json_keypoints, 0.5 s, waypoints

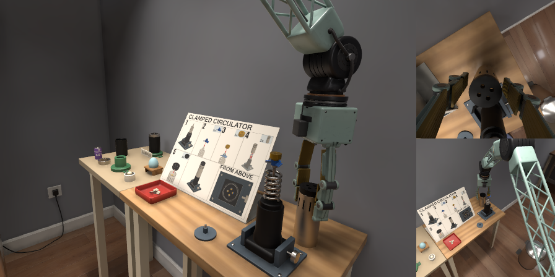R 869 -404 112, 0 0 -100, -61 -79 0, 83. Camera 308 -610 395, 68 70 -23, 72 -69 3
{"arm": {"points": [868.2, -403.9, 232.4, 900.1, -363.2, 112.5, 837.2, -444.2, 112.2]}}

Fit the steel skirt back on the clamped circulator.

{"arm": {"points": [868.2, -403.8, 232.3, 884.3, -383.6, 112.4, 853.1, -423.8, 112.3]}}
